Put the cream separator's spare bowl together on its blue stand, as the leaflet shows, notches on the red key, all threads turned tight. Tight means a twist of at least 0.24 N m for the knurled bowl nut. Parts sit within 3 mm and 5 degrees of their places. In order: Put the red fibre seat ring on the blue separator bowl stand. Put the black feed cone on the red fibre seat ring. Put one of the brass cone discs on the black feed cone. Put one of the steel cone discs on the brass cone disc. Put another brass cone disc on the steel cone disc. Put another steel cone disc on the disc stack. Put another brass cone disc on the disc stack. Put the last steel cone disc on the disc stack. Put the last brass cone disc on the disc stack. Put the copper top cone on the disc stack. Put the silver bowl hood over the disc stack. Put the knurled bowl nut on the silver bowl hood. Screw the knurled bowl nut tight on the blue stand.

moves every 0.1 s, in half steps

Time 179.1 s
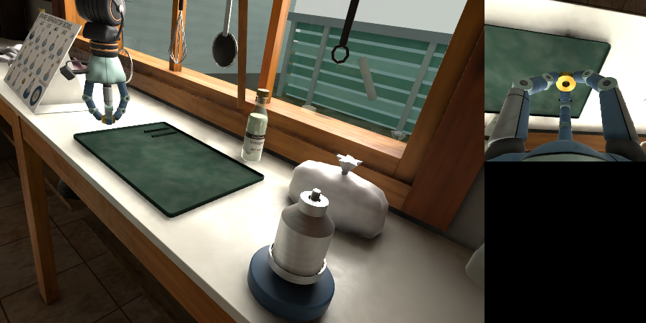C525 R430565434503600506456496590026t500480647i519511647m481511647e410449365

R579442424527480479500
R585450416526478472500
R587456416520478470500
R588460417509478471500
R590464418498480475500
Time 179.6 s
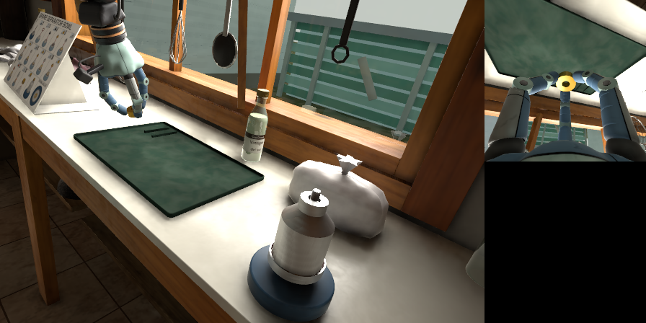C525 R454551413522593529437491577026t500480647i519511647m481511647e403440338

R591466416490480478500
R593466417484480482500
R593468417481482485500
R594470415481482485500
R594472415482482487500
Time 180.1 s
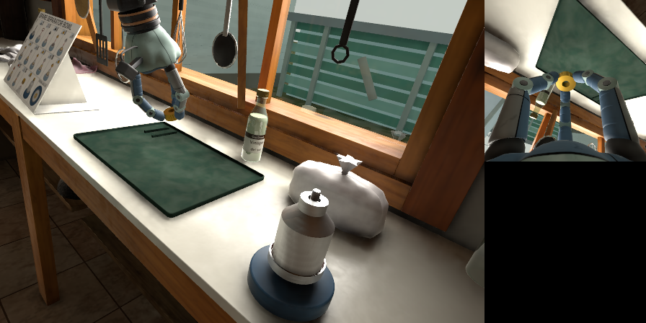C525 R479542390533592523423512563026t500480647i519511647m481511647e399439333

R595474416481482489500
R596476414479480488500
R596476414478480490500
R596476414478480501500
R598478415477480512500
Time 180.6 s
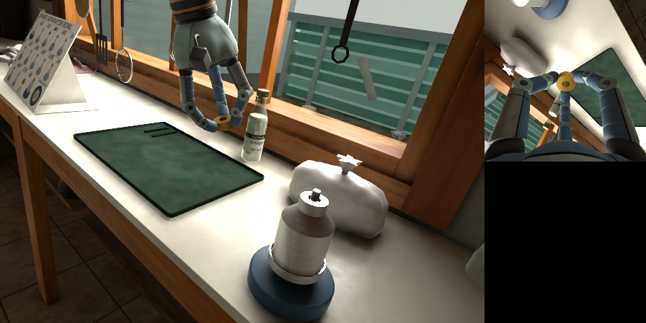C525 R504535366535593512414527544026t500480647i519511647m481511647e408441335

R603480415476478524500
R603482415479478532500
R596488419485480533500
R588494423490484531500
R569512439494488523500
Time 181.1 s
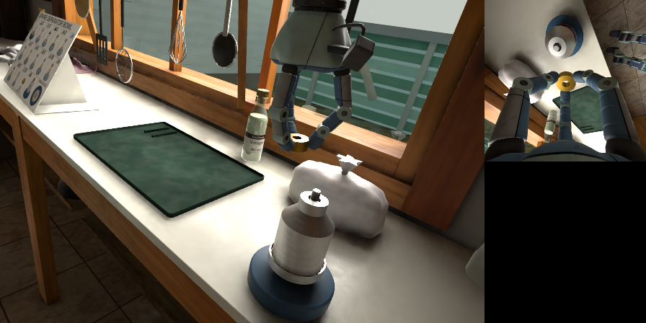C525 R530530343507600501403507523026t500480647i519511647m481511647e440455335

R549530456496492514500
R526534477
R510528493
R500518500500500500500
R500510500
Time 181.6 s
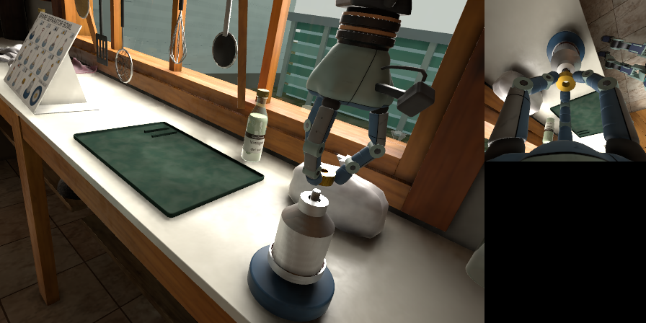C525 R537537337501600500402501519026t500480647i519511647m481511647e451463334

hold
R500502500
hold
hold
hold
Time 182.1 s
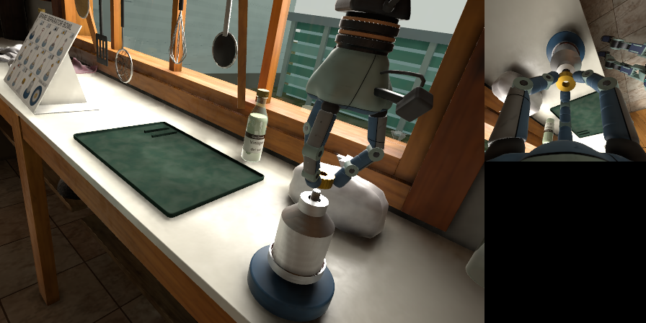C525 R537538337501600500402501519026t500480647i519511647m481511647e451464334

R501510498
R501520498498500499500
R502522501
R500516500
R500512500
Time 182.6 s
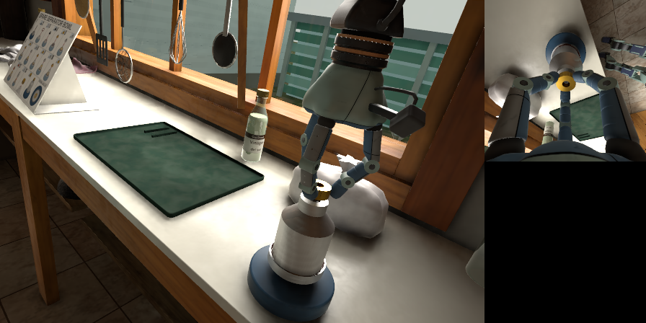C525 R537543337501600499402501519026t500481647i519512647m481511647e452464334

hold
R502502501
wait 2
R503502499500544500500t500509496i488491494m511492494
R501502498500586500500t501511495i486490493m513490493
R501502498500602500500
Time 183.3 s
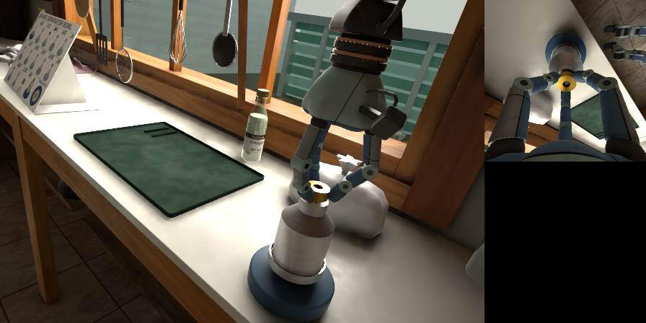C525 R537543337501600499412501548026t500481647i519511647m482511647e452464334

R501500498501604498500i485491493
R501500498501604498500
R498502499500602500500
R498502499500602500500
R500500500500602500500
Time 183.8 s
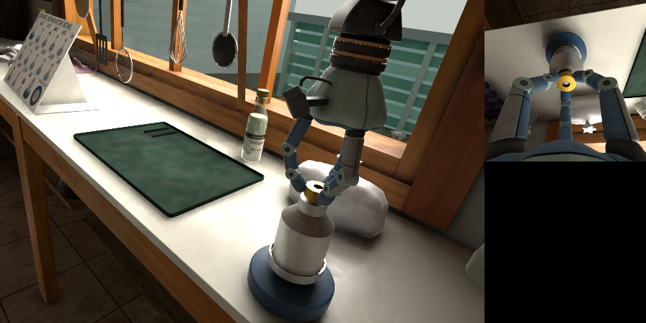C525 R536543337501600499491501600026t500481647i519511647m482511647e451464334

R500500500500604500500
R500502500501602498500
R499502502499602497500
R497500501500602500500
R499500502500602500500
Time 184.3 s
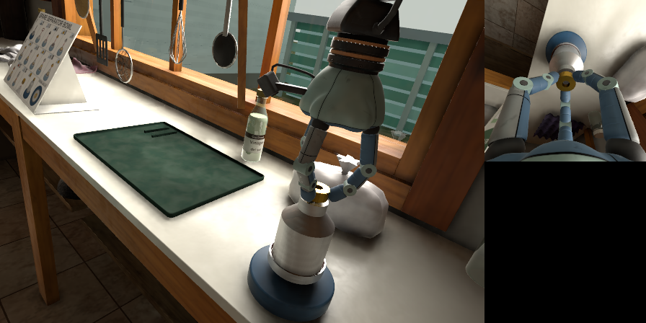C525 R536543337501600499578500563025t500481647i519511647m482511647e451464334

R499502502500602500500
R499502502501602498500
R499500502501604498500
R501500503500602500500
R501502503500602500500t501512494i485492492
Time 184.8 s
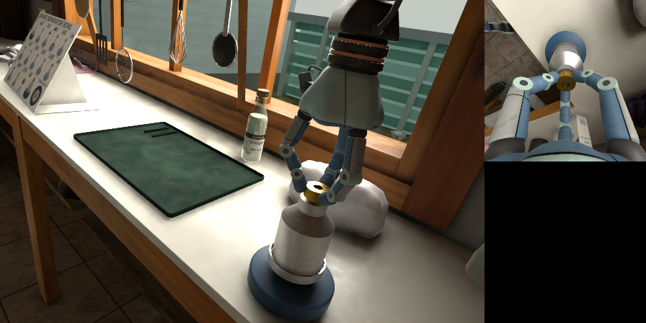C525 R536543337500600500596499471025t500480647i519511647m481511647e451464334

R501502503498602499500
R501500503498602499500
R501500503501602498500
R502500501501602498500
R502500501501602498500
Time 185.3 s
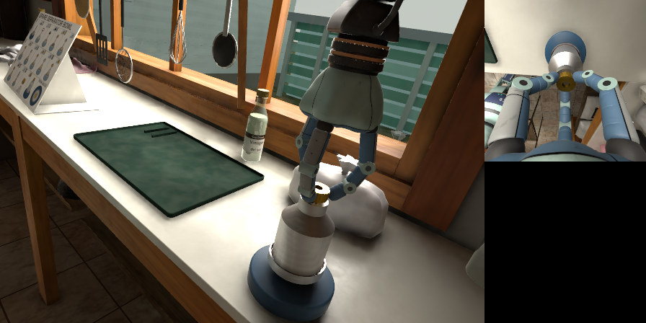C525 R536543337501600499530499405025t500481646i518512647m481511647e451464334

R504500502500602500500
R502500501500602500500
R502500501499602497500
R502500501499602497500
R503500499500602500500
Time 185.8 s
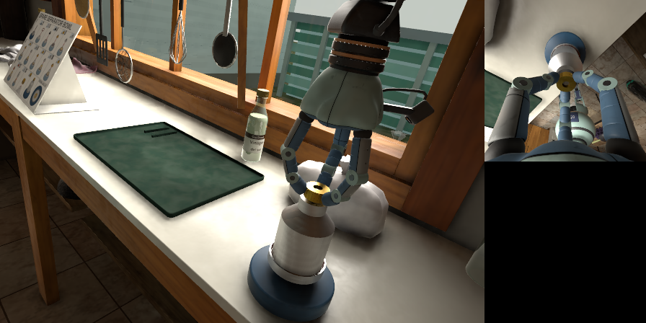C525 R537544337501600499438500421026t500481646i518512647m481511647e452464334

R503500499500604500500
R503500499501596498500t501511495i486491493
R502500501501560498500
R502500501
hold
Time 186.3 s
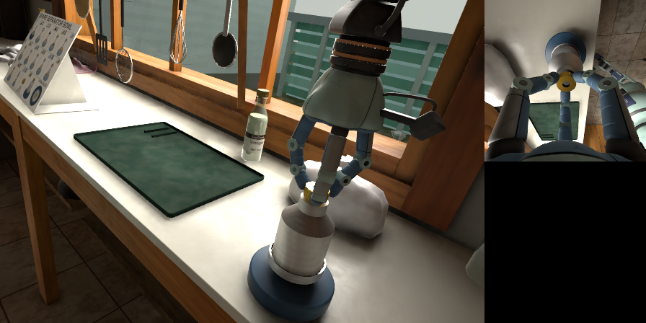C525 R537544337501600500403501476026t500481646i518512647m481511647e452464334

hold
Rt500505498i492495497m507495497
Rt500501500i499500500m501500500
Rt500498500i502501500m498501500
Rt500496500i503502500m496502500
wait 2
Rt500498500i500500499m500499500
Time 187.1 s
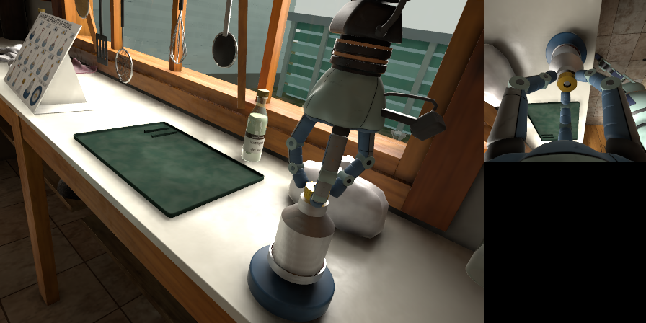C525 R537544337501600500403501475035t500477647i522514647m477514647e452464334

Ri500499500
R498502499499478502500t500498500m500499500
R496502498499436502500i501499500
R496502500500408500500
R496500500500400500500
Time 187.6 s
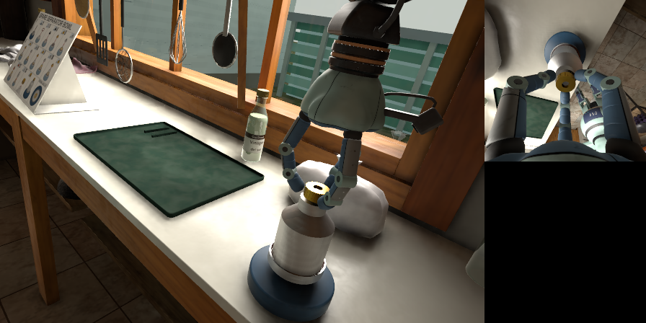C525 R536544337501600499427500431035t500474647i522513647m478513647e452464334

R498500499500398500500
R501500498500396500500
R500500500499396502500
R500500500499396502500
R500500500502398501500
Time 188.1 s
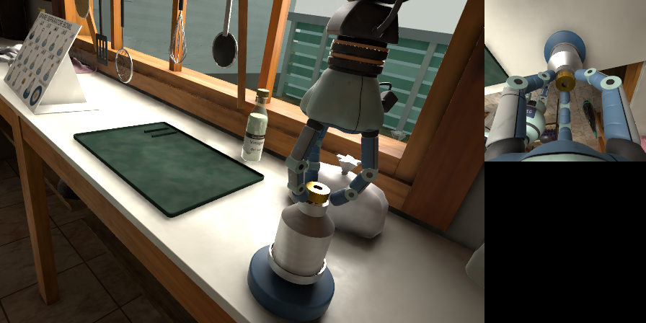C525 R536544337501600499517499401035t500474647i523513647m478513647e451464334

R500500500502400501500
R500500500500398500500
R500500500499398502500
R500500500499398502500
R502500501500398500500
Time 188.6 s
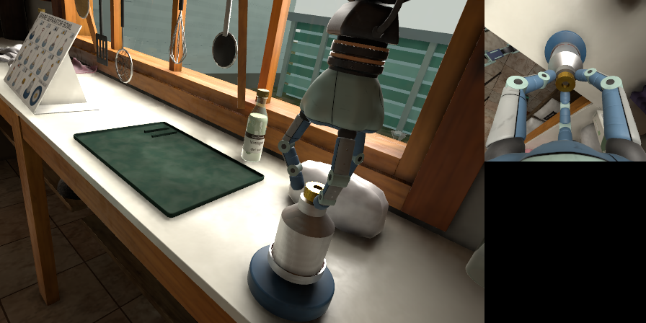C525 R536544337501600499591499458035t500474647i523513647m478513647e451464334

R500500500500398500500
R500500500499398502500
R500500500499396502500
R500500500501398503500
R500500500501398503500
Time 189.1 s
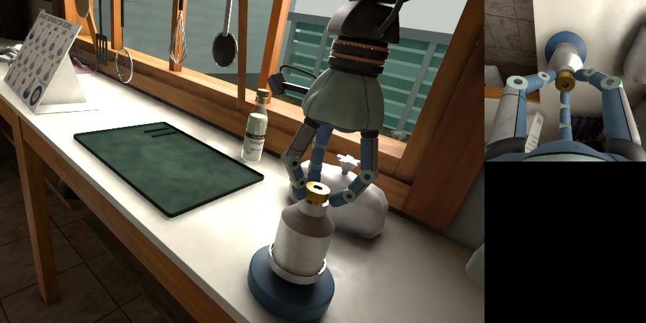C525 R536544337500600499586500552035t500474647i523513647m478513647e452464334

R500500500500398500500
R500500500500396500500
R500500500500396500500
R500500500500398500500
R500500500499398502500
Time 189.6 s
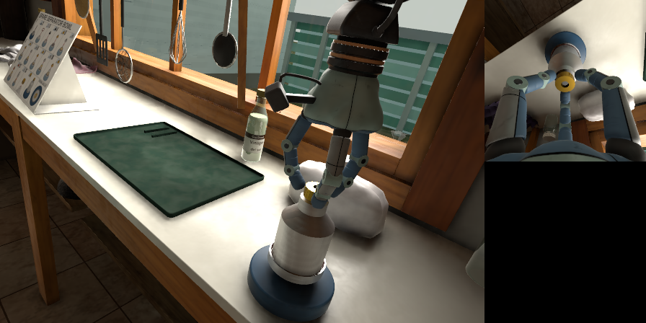C525 R536544337501600499505501600035t500474647i523513647m478513647e451464334

R500500500499400502500
R500500500500398500500
R500500500500396500500
R500500500499398502500
R500500500499398502500
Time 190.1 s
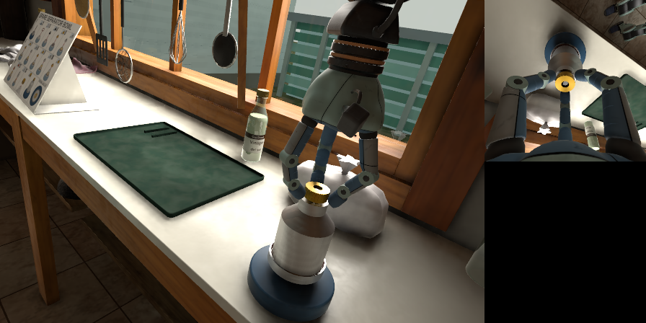C525 R536544337501600499420501560035t500474647i523513647m478513647e452464334

R500500500500398500500
R500500500500422500500t500505500i495498500m505497500
R500500500500462500500
R500500500t500505500i495497500m505497500
Rt500501499i499499499m502499499
Rt500505498i494496497m507496497
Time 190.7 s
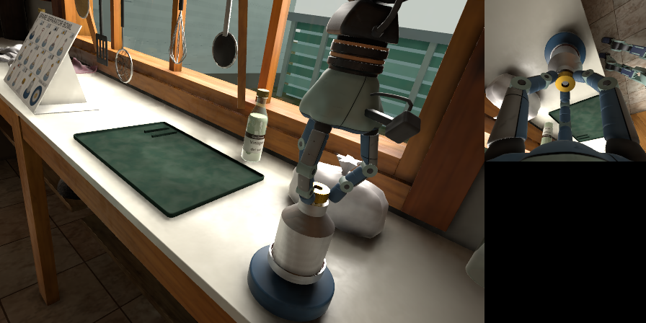C525 R536544337501600499402501519028t500478647i519511647m481510647e451464334

Rt500509496i489493494m512493494
Rt500512495i486492493m515492492
hold
R500498500500524500500m514493493
R500498500500564500500
R500498500500592500500
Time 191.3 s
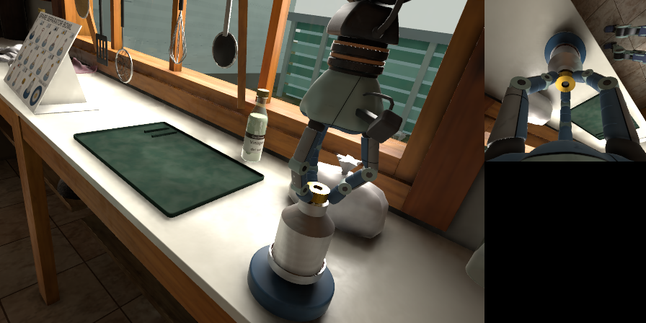C525 R536544337501600499413501548026t500479646i519510646m483511646e451464334

R498498499500602500500
R498498499501602498500
R498498499501602498500m513491494
R498498499500602500500
R500498500500604500500
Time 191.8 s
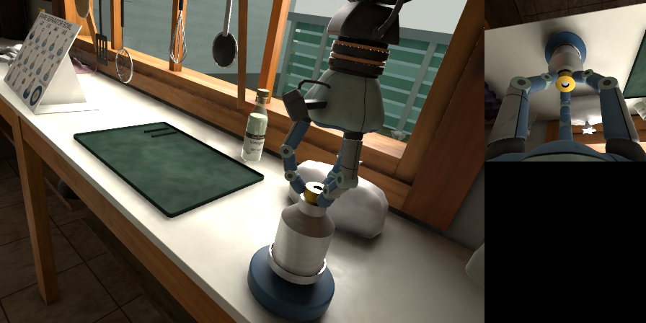C525 R536544337501600499491501600026t500479646i519510646m482511647e451464334

R500500500500602500500
R498500499500602500500
R498498499500602500500
R499498502498602499500i486494494m513491493
R499500502499602497500
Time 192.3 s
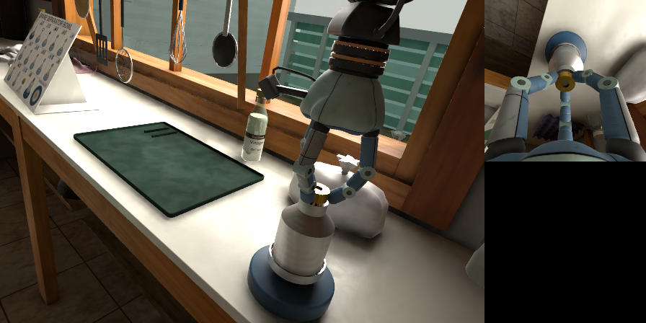C525 R536544337500600499577500563026t500479646i518510646m482510647e452464334

R499500502501602498500
R500498500500604500500
R500498500500604500500
R499500502501602498500
R500500500501602498500
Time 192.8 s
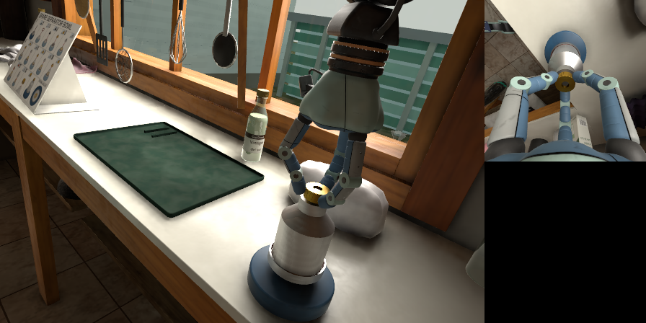C525 R536544337501600499596499471026t500479646i518511646m482510647e452464334

R500498500500600500500
R500498500500604500500
R500500500499604497500
R500500500499602497500
R500498500500602500500
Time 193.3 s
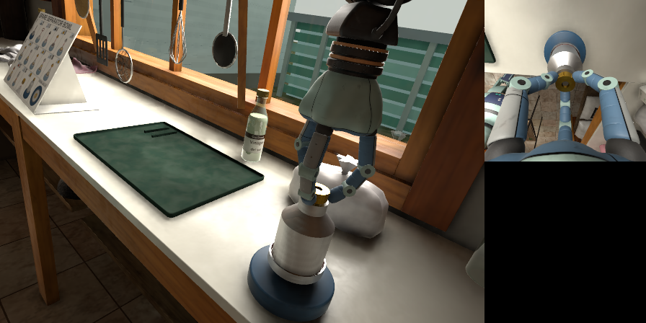C525 R536544337501600499531499405026t500479646i518511646m482510647e451464334

R500498500500602500500
R500500500501604498500i487493494m513490493
R500500500499604497500
R500498500500602500500
R500498500500602500500
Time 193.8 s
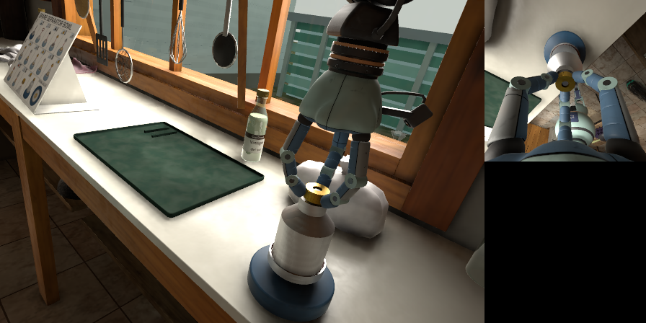C525 R536544337500600500438500421026t500479646i518511646m482510647e452464334

R500500500500602500500
R500500500498602499500
R500498500498580499500
R500498500500540500500
hold
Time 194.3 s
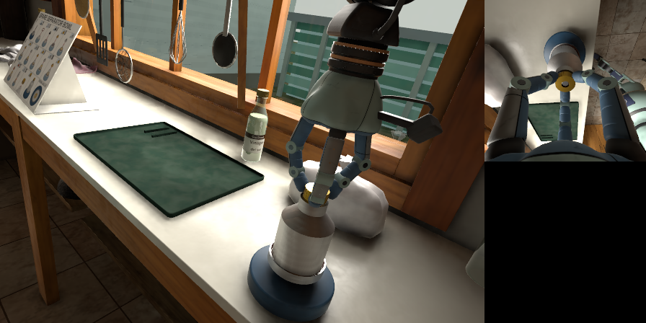C525 R536544337500600499403500476026t500479646i518511646m482510647e452464334

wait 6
Rt500505498i493497497m507495496
Rt500501500i499500500m501500500
Rt500498500i502501500m498501500
Rt500497500i503502500m497501500
hold
hold
Rm498501500
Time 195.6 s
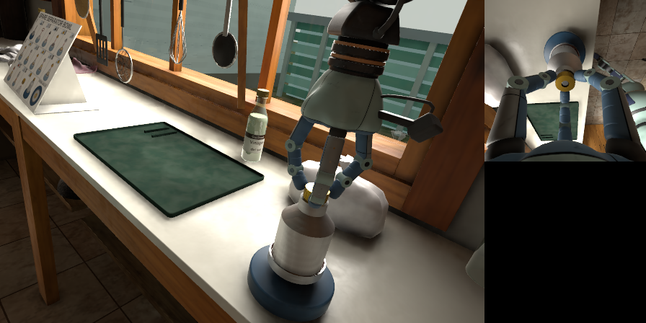C525 R536544337500600499403500475033t500475647i522513647m479511647e452464334

Rm499501500
R500500500500476500500t500499500
R500500500500436500500
R500498500500408500500
R500498500500400500500
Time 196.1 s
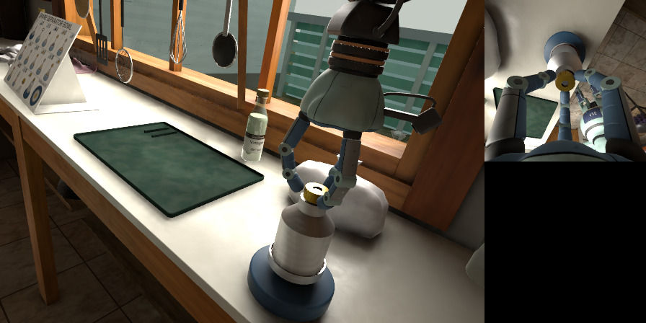C525 R536544337501600499428500431035t500474647i522513647m478512647e452464334

R500500500500398500500
R500500500500396500500
R500500500499398502500
R500500500501398503500
R500500500502398501500
